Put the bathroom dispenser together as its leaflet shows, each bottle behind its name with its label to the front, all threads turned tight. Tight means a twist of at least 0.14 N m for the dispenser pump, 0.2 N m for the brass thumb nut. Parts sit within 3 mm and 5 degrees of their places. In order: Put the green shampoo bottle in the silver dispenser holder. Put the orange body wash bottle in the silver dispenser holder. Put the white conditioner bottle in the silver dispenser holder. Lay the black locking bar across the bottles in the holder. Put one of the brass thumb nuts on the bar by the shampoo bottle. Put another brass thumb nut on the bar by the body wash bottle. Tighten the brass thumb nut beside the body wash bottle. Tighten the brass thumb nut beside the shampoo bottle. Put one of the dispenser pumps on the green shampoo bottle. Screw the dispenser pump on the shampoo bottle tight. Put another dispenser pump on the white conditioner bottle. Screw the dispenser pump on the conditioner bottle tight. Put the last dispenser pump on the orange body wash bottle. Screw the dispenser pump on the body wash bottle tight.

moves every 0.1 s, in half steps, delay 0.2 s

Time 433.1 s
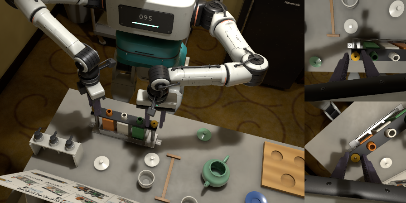C553 R458745420500600500549500413038e404652466 L514745405500600500400500510037e588680418

R500500500500382500500 L500500500499380498500
R500502500500380500500 L501502502499382498500e498492501
R502500499500380500500e492518498 L500500500500382500500
R500500500500382500500 L500500500500380500500
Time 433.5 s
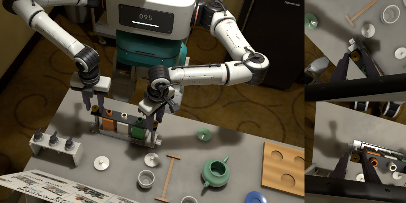C553 R458745420500600500600500495038e401657465 L514745405500600500439500421037e588678418

R500500500500382500500 L500500500500380500500
R498502501502380499500e495518499 L500500500500382500500e500492500
R500500500500380500500 L500500500500382500500
R502500499500382500500 L500500500500380500500
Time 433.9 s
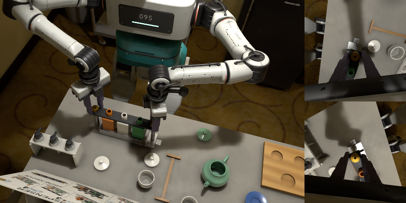C553 R458745420500600500566500575038e399662464 L514745405500600500524500403037e588677418

R500500500500382500500 L500500500500380500500e501490502
R500500500500380500500 L500500500500382500500
R500500500500380500500e497510499 L498500501500382500500e498486501
R500502500500382500500 L500500500500380500500
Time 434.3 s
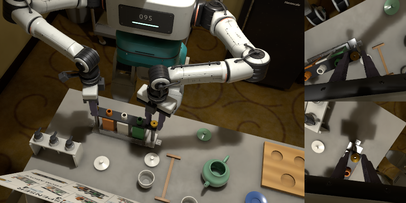C553 R458745420500600500483500599038e398665464 L514745405500600500591500458037e588675419

R500500500500382500500 L500498500500380500500
R500500500501380502500 L500500500500382500500e502486503
R500500500500384500500 L500500500500384500500
R500500500500402500500e499508498 L500500500498402501500
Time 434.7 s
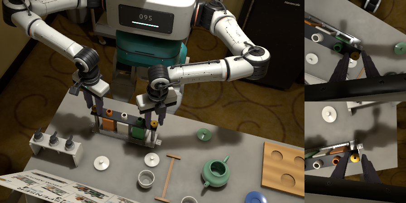C553 R458745420500600500419500558038e397669463 L514745405501600500594500534037e587672419

R500500500500426500462 L500500500498426501462
R500500500500460500500 L502500499500458500500
R500500500500486500500 L500500500
hold
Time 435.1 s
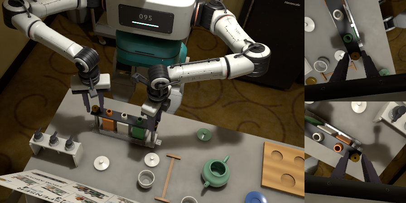C553 R458745420500600500401500485038e397671463 L514745405500600500544500590037e587670419

hold
hold
R500500500500510500500 L500500500500510500500
R500500500500550500500 L500500500500550500500
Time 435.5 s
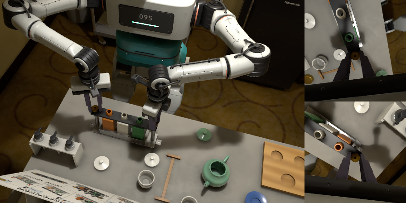C553 R458745420500600500402500482026e396671463 L514745405501600500542500591026e587670419

R500500500501594502500e504484500 L500500500501594502500e502508499
R500500500500616500500 L498500501501614502500
R500500500500620500500 L498500501500618500500
R500500500500618500500e505484501 L500500500500620500500e502510499
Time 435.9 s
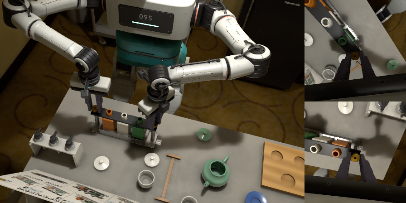C553 R458745420500600500404500529026e397670463 L514745405500600500579500562026e587671419

R500500500500618500500 L501500502500620500500
R500500500500620500500 L501500502500620500500
R498500501500620500500 L501500502500620500500e502508499
R498500501500620500500e505484501 L501500502500618500500
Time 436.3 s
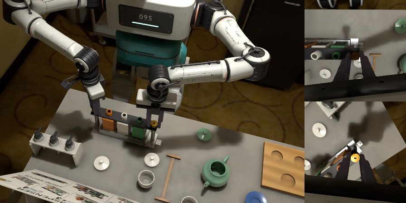C553 R458745420500600500453500588026e398666463 L514745405500600500599500488025e587673419

R498500501500618500500 L503500501500618500500
R498500501500618500500e508480502 L503500501502620499500
R498500501500620500500 L503500501501620497500
R498500501501620502500 L504500500500618500500e500504500
